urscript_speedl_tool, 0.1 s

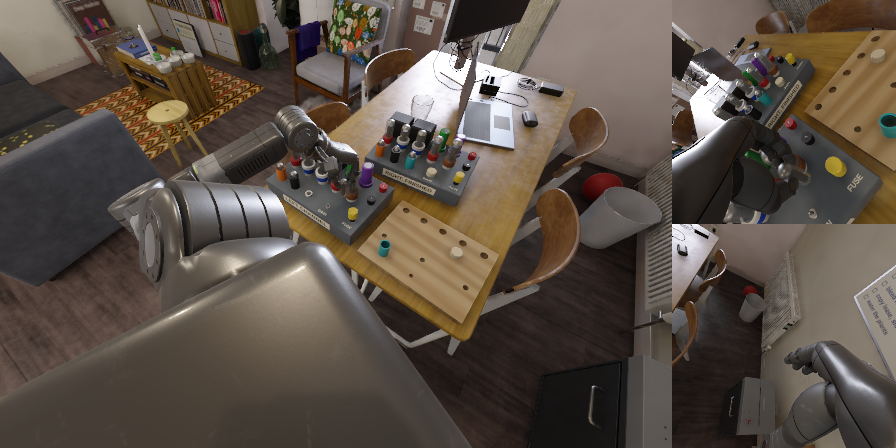R 597 115 33, 0 100 0, 85 0 53, 96, tips 15 -12 123, 21 106 124, 4 106 125, -13 107 122, -28 104 102. L 17 519 505, 0 100 0, -85 0 -53, 12, tips 16 -35 123, 24 -61 125, 7 -62 125, -10 -43 56, -22 -42 51. Base. Head 58 54. Camera 1451, 0 81 58, 100 0 0

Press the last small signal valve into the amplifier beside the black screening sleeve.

speedl(in_tool([0.000, 0.000, 0.000, 0.00, 0.00, 0.00]), a=5) # right
rq_move(0) # right
set_thumb([0.000, 0.000, 0.000]) # right
set_index([0.000, 0.000, 0.000]) # right
set_middle([0.000, 0.000, 0.000]) # right
set_ring([0.000, 0.000, 0.000]) # right
set_little([0.000, 0.000, 0.000]) # right
speedl(in_tool([-0.205, 0.105, -0.017, 0.00, 0.00, 0.00]), a=5) # left
rq_move(255) # left
set_thumb([0.000, 0.000, 0.000]) # left
set_index([0.000, 0.000, 0.000]) # left
set_middle([0.000, 0.000, 0.000]) # left
set_ring([0.000, 0.000, 0.000]) # left
set_little([0.000, 0.000, 0.000]) # left
set_base([0.000, 0.000, 0.00])
set_head([0.00, 0.00])
